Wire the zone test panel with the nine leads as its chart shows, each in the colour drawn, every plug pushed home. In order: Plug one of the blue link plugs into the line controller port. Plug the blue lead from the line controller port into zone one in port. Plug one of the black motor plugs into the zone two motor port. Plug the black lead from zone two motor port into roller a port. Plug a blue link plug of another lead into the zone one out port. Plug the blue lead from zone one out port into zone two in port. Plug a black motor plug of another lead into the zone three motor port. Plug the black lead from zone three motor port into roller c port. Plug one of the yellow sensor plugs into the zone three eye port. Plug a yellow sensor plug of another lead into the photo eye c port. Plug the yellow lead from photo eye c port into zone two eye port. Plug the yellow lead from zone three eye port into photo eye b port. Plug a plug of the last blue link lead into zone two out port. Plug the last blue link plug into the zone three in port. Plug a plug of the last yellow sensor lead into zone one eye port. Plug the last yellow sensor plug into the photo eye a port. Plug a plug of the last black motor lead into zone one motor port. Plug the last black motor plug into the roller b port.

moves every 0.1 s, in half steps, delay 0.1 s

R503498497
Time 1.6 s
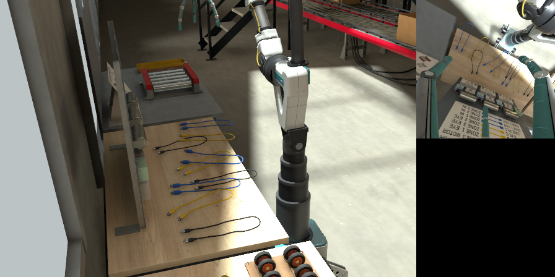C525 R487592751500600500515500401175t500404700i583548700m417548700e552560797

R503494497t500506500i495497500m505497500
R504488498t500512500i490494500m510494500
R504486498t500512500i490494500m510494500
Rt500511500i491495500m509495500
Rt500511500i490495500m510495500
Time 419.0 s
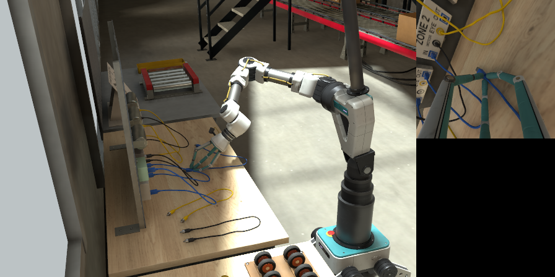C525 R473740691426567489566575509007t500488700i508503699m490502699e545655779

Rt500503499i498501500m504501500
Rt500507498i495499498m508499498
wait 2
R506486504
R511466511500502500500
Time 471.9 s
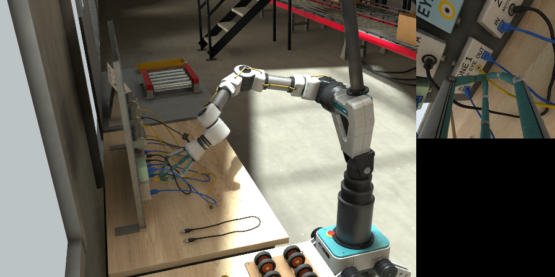C525 R443719641419556482554583513003t500494698i509503699m493503700e535651733

R488496496
R490500496
R491502495499500503500
R494506496497500508500
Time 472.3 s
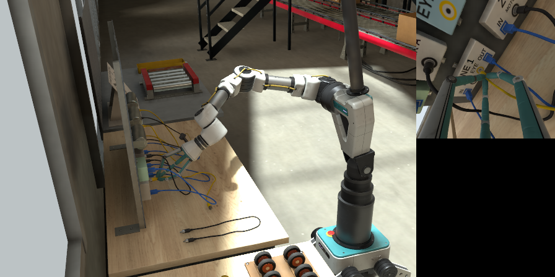C525 R441719640419556482554583513002t500494698i509503699m493503700e535652732

R494508496497500514500
R492508497497500519500
R490508497496500523500
R490506497495500524500
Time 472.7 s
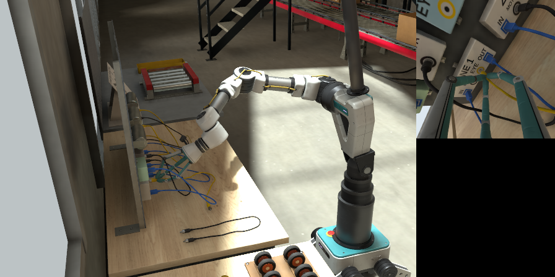C525 R440720640415550480548587512002t500495698i509504699m493504700e535654731

R490504497496500521500
R490502497495502515500
hold
hold
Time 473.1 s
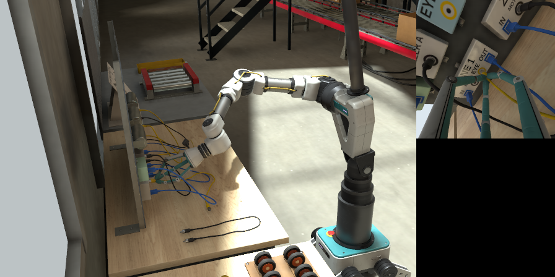C525 R439720639411540479539591509003t500496697i509505699m493505700e534656731

hold
R494496500501500502500
hold
hold
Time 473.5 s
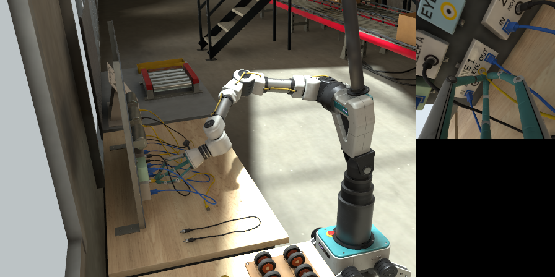C525 R439721639411540479539592509003t500495697i509505699m493505700e534656731

hold
hold
hold
hold
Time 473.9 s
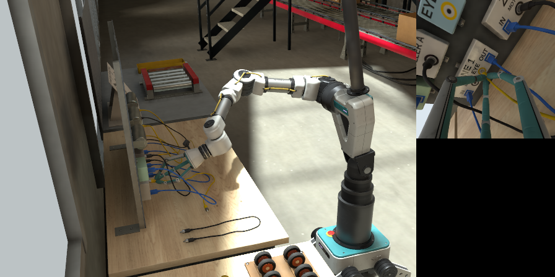C525 R439721639411540479539592509003t500495697i509505699m493505700e534656731

hold
hold
hold
hold
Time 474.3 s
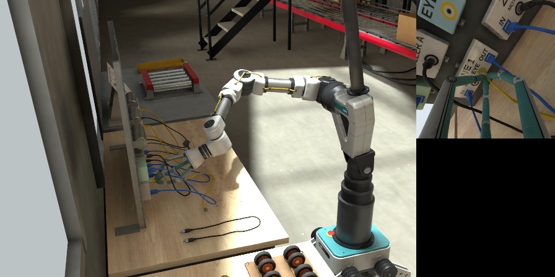C525 R439721639411540479539592509003t500495697i509505699m493505700e534656731

hold
R491492499t500501500i491496497m508495497
R490488497t500502500i490495497m510494496
R486486497
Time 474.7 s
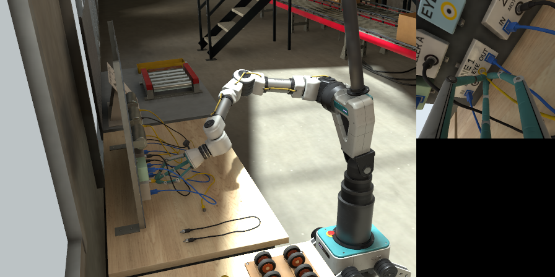C525 R439720639411540479539592509003t500496697i509505699m493505700e534656731

R484484498
R480486498
R480490498t500502499i488493495m511492495e500500489
R480492498t500503499i487492495m513491495
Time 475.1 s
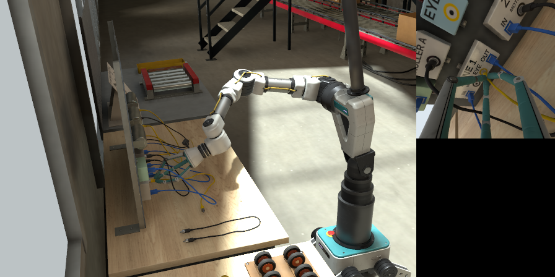C525 R438719639411540479539592509003t500497698i510505700m493506700e535655731

R487494499t500504499i486492495
Rt500503499
hold
hold
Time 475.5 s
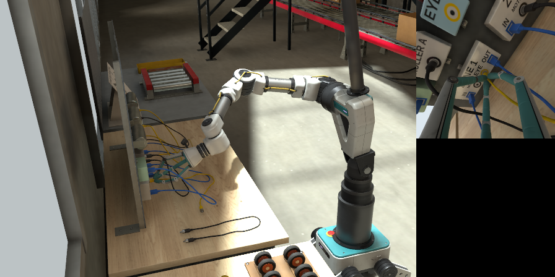C525 R438719639411540479539592509002t500498697i509506699m493506700e535655730

hold
hold
hold
hold
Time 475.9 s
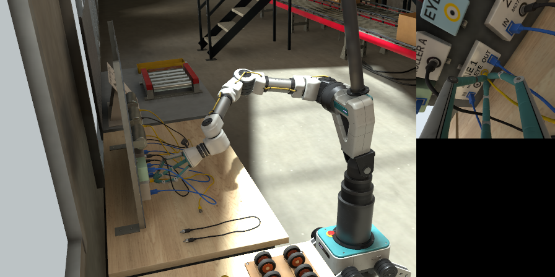C525 R438719639411540479539592509002t500498697i509506699m493506700e535655730

hold
hold
hold
hold
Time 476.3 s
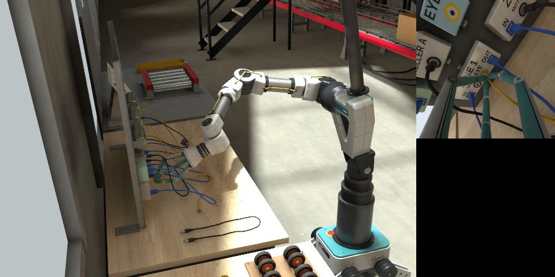C525 R438719639411540479539592509002t500498697i509506699m493506700e535655730

hold
hold
hold
hold
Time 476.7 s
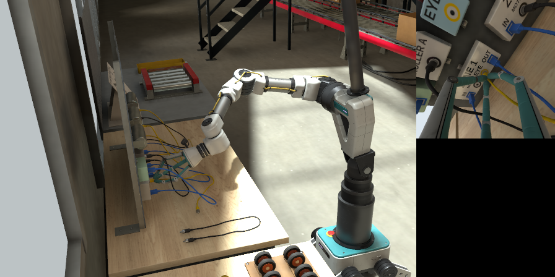C525 R438719639411540479539592509002t500498697i509506699m493506700e535655730

hold
hold
hold
hold
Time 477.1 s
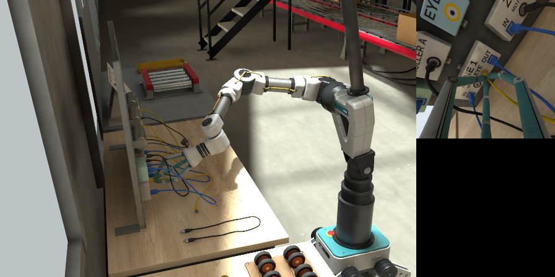C525 R438719639411540479539592509002t500498697i509506699m493506700e535655730

hold
hold
hold
hold
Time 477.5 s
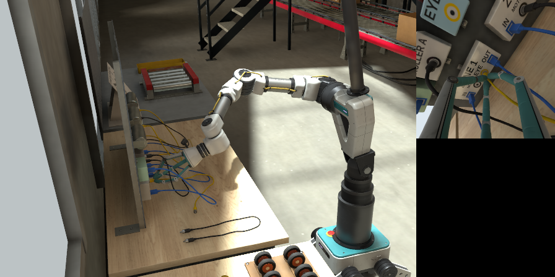C525 R438719639411540479539592509002t500498697i509506699m493506700e535655730

hold
hold
hold
hold
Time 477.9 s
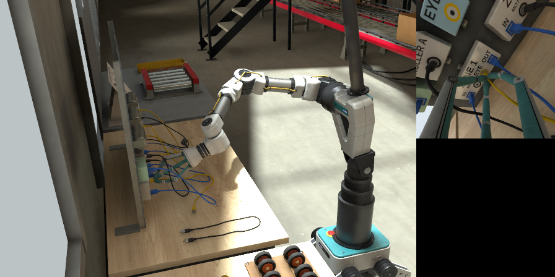C525 R438719639411540479539592509002t500498697i509506699m493506700e535655730

hold
hold
hold
hold
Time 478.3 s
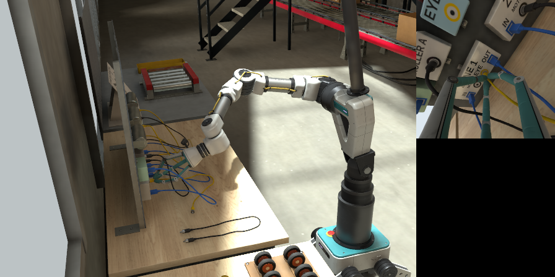C525 R438719639411540479539592509002t500498697i509506699m493506700e535655730

hold
hold
hold
hold
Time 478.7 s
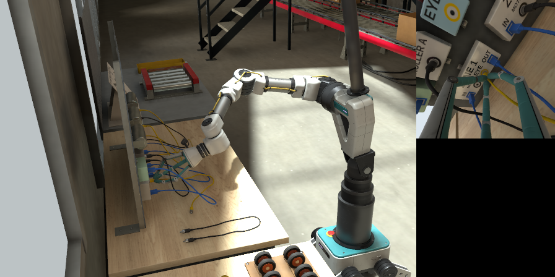C525 R438719639411540479539592509002t500498697i509506699m493506700e535655730

hold
hold
hold
hold
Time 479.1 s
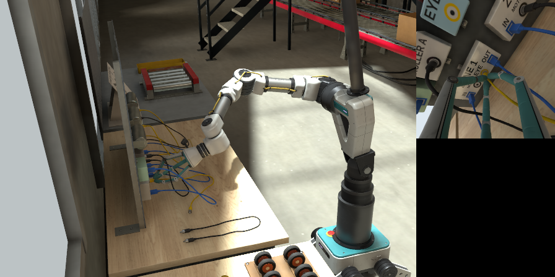C525 R438719639411540479539592509002t500498697i509506699m493506700e535655730

hold
hold
hold
hold
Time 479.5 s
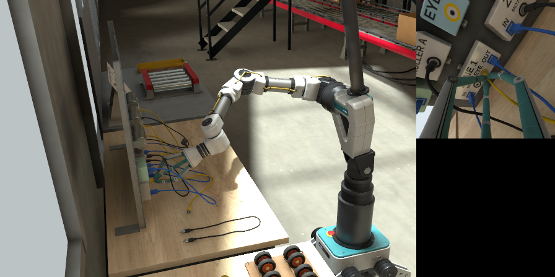C525 R438719639411540479539592509002t500498697i509506699m493506700e535655730

hold
hold
hold
hold
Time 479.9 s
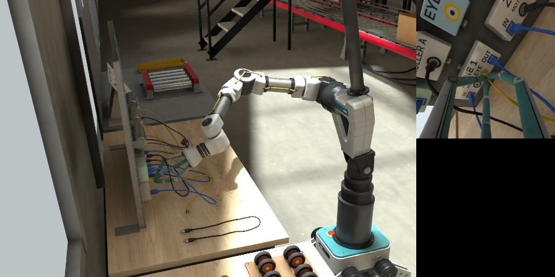C525 R438719639411540479539592509002t500498697i509506699m493506700e535655730

hold
hold
hold
hold
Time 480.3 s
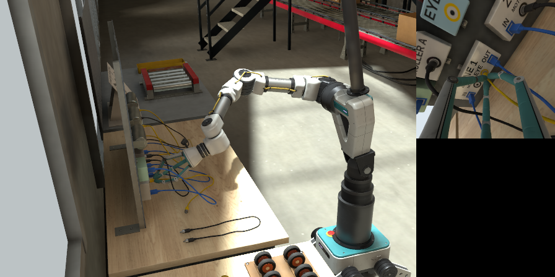C525 R438719639411540479539592509002t500498697i509506699m493506700e535655730

hold
hold
hold
hold
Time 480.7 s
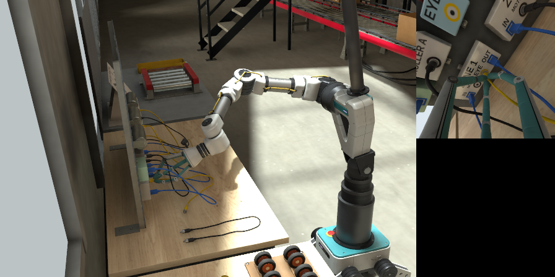C525 R438719639411540479539592509002t500498697i509506699m493506700e535655730

hold
hold
hold
hold
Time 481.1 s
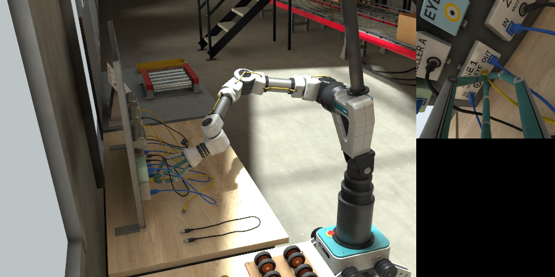C525 R438719639411540479539592509002t500498697i509506699m493506700e535655730

hold
hold
hold
hold
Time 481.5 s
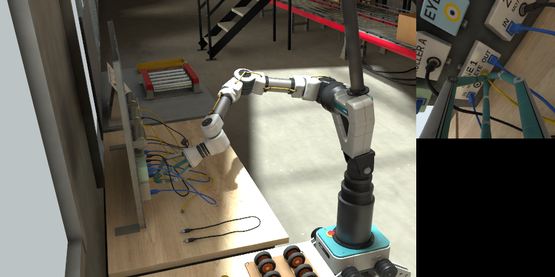C525 R438719639411540479539592509002t500498697i509506699m493506700e535655730

hold
hold
hold
hold
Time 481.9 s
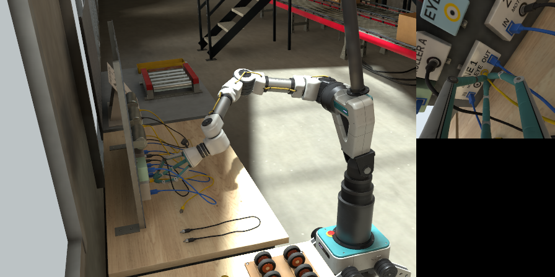C525 R438719639411540479539592509002t500498697i509506699m493506700e535655730

hold
hold
hold
hold
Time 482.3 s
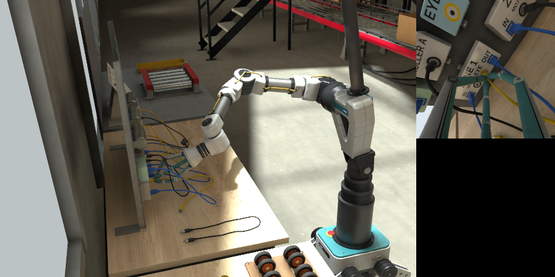C525 R438719639411540479539592509002t500498697i509506699m493506700e535655730

hold
hold
hold
hold
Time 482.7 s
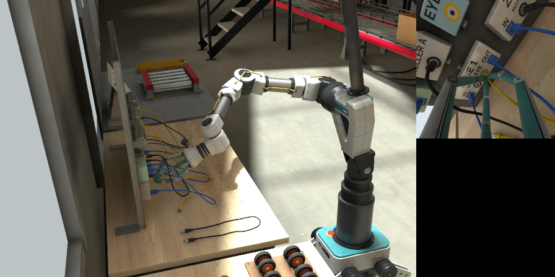C525 R438719639411540479539592509002t500498697i509506699m493506700e535655730

hold
hold
hold
hold
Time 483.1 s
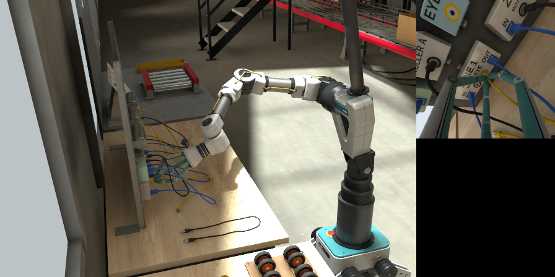C525 R438719639411540479539592509002t500498697i509506699m493506700e535655730

hold
hold
hold
hold
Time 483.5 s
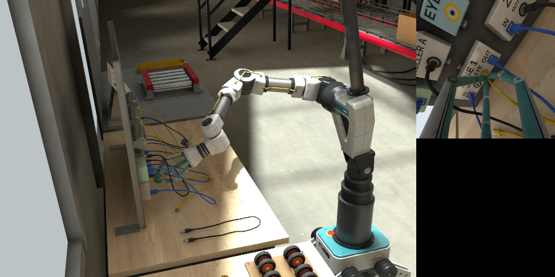C525 R438719639411540479539592509002t500498697i509506699m493506700e535655730

hold
hold
hold
hold
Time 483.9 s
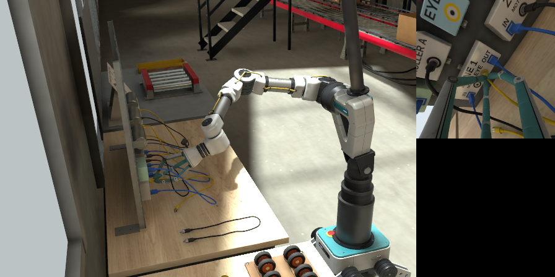C525 R438719639411540479539592509002t500498697i509506699m493506700e535655730

hold
hold
hold
hold
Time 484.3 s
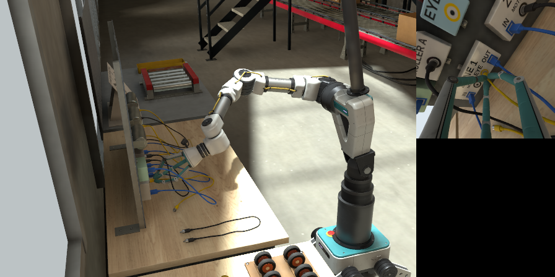C525 R438719639411540479539592509002t500498697i509506699m493506700e535655730

hold
hold
hold
hold
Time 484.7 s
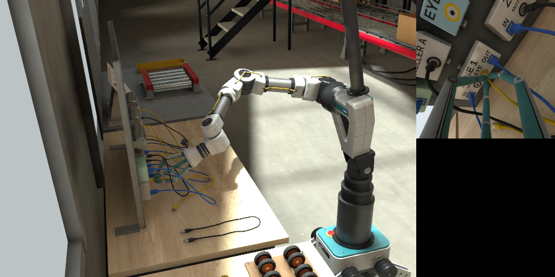C525 R438719639411540479539592509002t500498697i509506699m493506700e535655730

hold
hold
hold
hold
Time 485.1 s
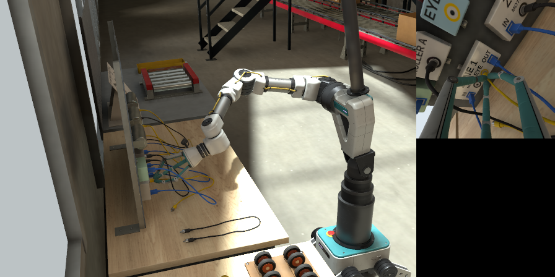C525 R438719639411540479539592509002t500498697i509506699m493506700e535655730

hold
hold
hold
hold
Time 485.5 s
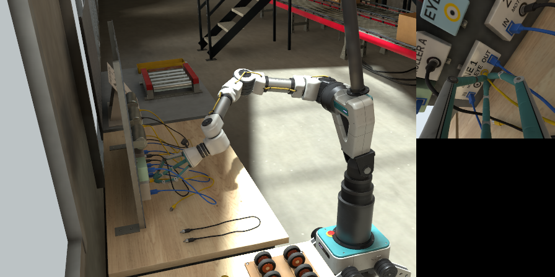C525 R438719639411540479539592509002t500498697i509506699m493506700e535655730

hold
hold
hold
hold
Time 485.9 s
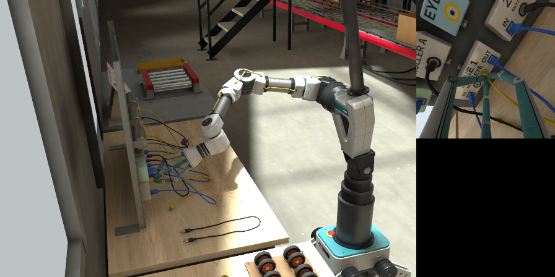C525 R438719639411540479539592509002t500498697i509506699m493506700e535655730

hold
hold
hold
hold
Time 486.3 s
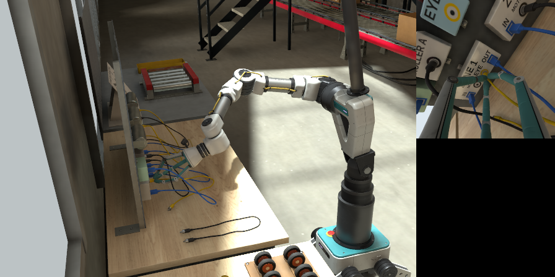C525 R438719639411540479539592509002t500498697i509506699m493506700e535655730

hold
hold
hold
hold
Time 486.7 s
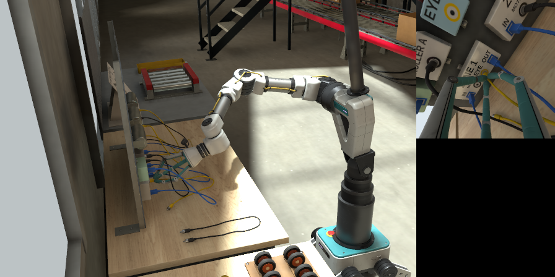C525 R438719639411540479539592509002t500498697i509506699m493506700e535655730

hold
hold
hold
hold
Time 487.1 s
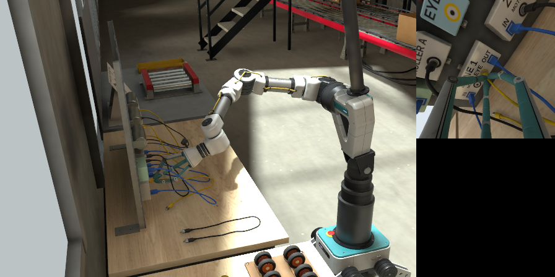C525 R438719639411540479539592509002t500498697i509506699m493506700e535655730

hold
hold
hold
R494496500
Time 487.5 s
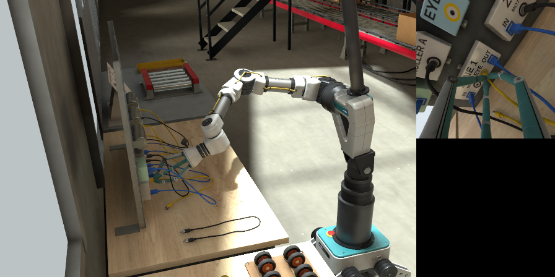C525 R438719639411540479539592509002t500498697i509506699m493506700e535655730

R500496500t500499500i490494496m509493496
R507496501t500491501i499499498m500498498
R513496501t500485503i505503500m493503500
R525486503t500486502i507504500m492504500
R540480507t500493501i507504501m492504501
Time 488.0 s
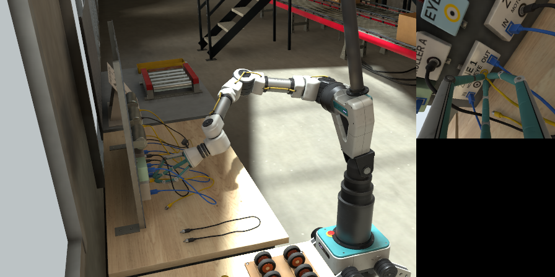C525 R438719639410539480538592509014t500486699i512507699m489507699e535654731

R551472518502500495500i503502500m497502500
R561470527502500488500m499500500e508464542
R572470538503500481500e512458549
R582474542505500476500t500501500i499499500m501499500e515456557
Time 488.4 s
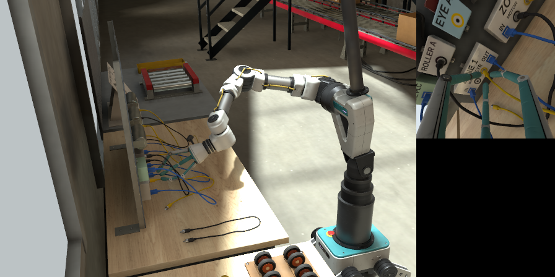C525 R446715642412543480542590510024t500482699i516510699m484509699e536649738

R594480544506498474500t500504499i496497499m505497499e516460560
R600486539506494474500t500501500i499499500m501500500e517466562
R607494534506492474500e517472558
R609502529508490473500i501501501e516478554
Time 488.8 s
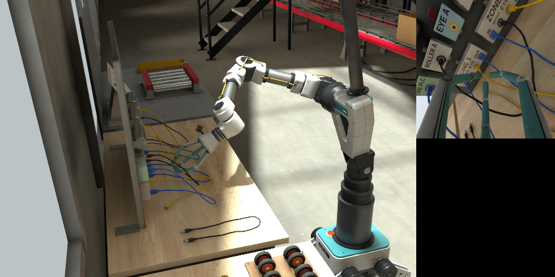C525 R462713650419555480554583513019t500484699i514508699m487508699e539642748

R605512520508488473500e513486542
R600526511507486475500e508496536
R581542497507484480500
R566552486507482484500
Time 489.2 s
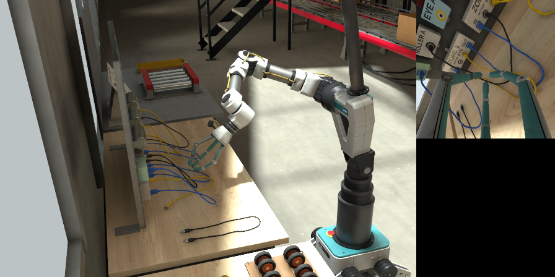C525 R479717653429567477564574520021t500483699i515509699m485509699e541640754

R549558478505482487500
R538556476504482490500
R525538481
R513520490
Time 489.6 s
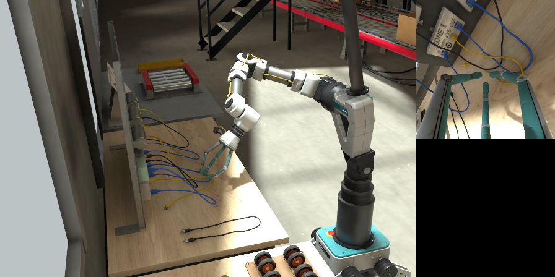C525 R488727650437573472566569529021t500483699i515509699m485509699e539644753

hold
R504500498
hold
hold
hold
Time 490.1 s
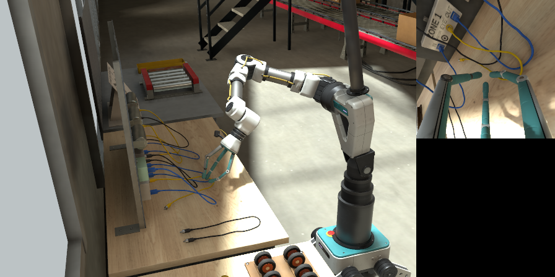C525 R489728649438573471566568531021t500483699i515509699m485509699e539645753

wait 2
R489514500500496500500
R478528500500494500500e495520509
R470542501500492500500e493528509
R472544501500492500500e493530503
R482540499500494500500e493530503
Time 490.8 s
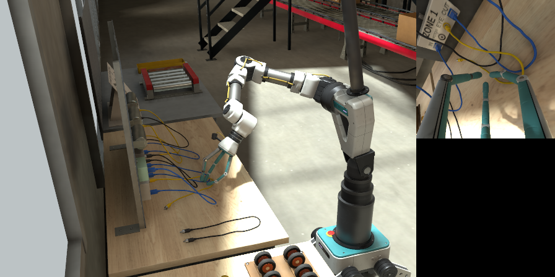C525 R485733649439573469565568533021t500483699i515509699m485509699e538648754

R491536499t500502500i498499500m502499500e494524500
R499526498t500504500i496497500m504498500
R504514498t500504500i496497500
R506506500t500504500i496498500m504498500
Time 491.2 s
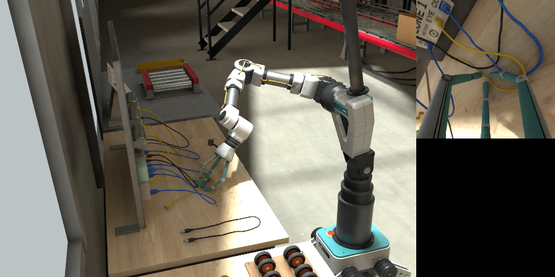C525 R483739649440573468565568534014t500486699i512506699m488506699e537651753

R504506500t500504500i495499500m504499500
R504504500t500504500
Rt500504500i496500501m503500501
R504502500t500504500i496500501m503500501
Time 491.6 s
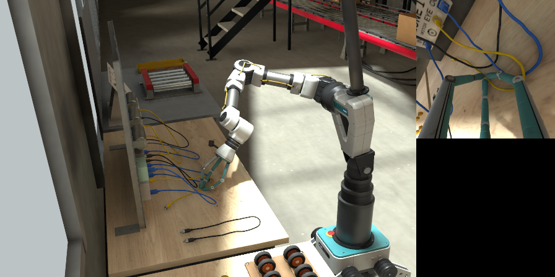C525 R484740649440573468565568534003t500491699i507502699m492502698e537651754

R504500500500498500500t500504500i496500500m504500501
R512496502500494500500t500505500i494499500m505500500
R521492504500488500500t500506500m506499500
R534490510500476500500t500507499i493499499m506499499
